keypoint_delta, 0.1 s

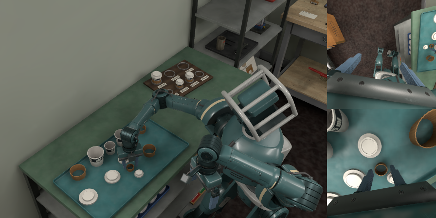R -126 1388 1117, 0 100 0, 95 0 32, 47. L 150 994 698, 0 100 0, -44 0 90, 110. Base. Camera 1422, 2 67 74, 100 -2 0

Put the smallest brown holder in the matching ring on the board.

R499507500501500499501501499 B500500500
